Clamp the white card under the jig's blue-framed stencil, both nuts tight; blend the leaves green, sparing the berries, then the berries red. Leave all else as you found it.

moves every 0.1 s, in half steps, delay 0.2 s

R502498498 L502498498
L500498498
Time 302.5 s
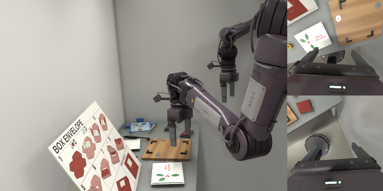C514 R594588581500600500554500584110e660487566 L528603503500600500554500584110e562573423

L496494503503502504500
L490488512506504509500
L483482523508508515500
L479474536514512522500
L479466546517514528500
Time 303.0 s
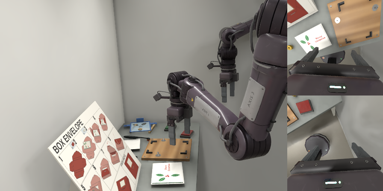C514 R594588581500600500554500584110e660487566 L527602505497600501555500583110e560572423

L478456554519518529500
L482448564523522533500
L489440571528526536500
L498436575530532538500
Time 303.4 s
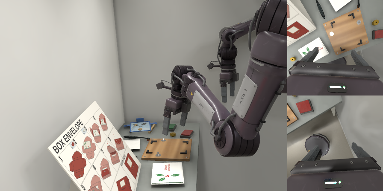C514 R594588581500600500554500584110e660487566 L522595515479597514564503577110e553570424

L513434579530538538500
L533434580530544538500e440468503
L550442573530548536500e431462501
L568458560525554530500e433458498
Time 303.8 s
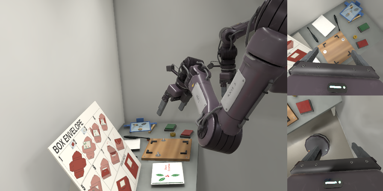C514 R594588581500600500554500584110e660487566 L523579535458579545581510558110e539564424

L584478543520560525500e435454496
L593500522513564520500e432446493
L588522496504564515500e434438490
L567532475496556511500e436430490
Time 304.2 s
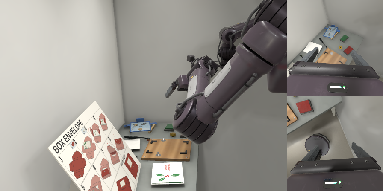C514 R594588581500600500554500584110e660487566 L538572548468560574595523523110e524553423

L534530462491544506500e438424492
L501518455488532502500e444418491
L474506451486520500500e449410488
L455498448482512499500e455406487
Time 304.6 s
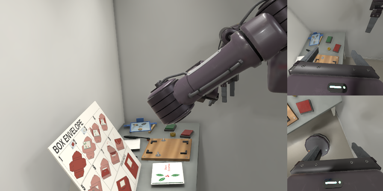C514 R594588581500600500554500584110e660487566 L550578543493561579594530485110e510537420

L446496440478506499500e461404484
L436494431475502498500e470404478
L429490424473496496500e475404470
L422486417471488496500e483402470
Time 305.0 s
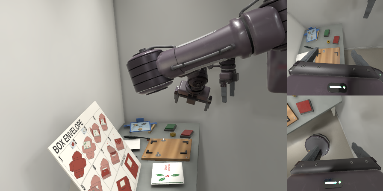C514 R594588581500600500554500584110e660487566 L540578531499571570592527473110e501516415

L419480408469482497500e491404469
L418474404469476497500e498410464
L419466399471472495500e506414459
L423460397473466494500e511418456
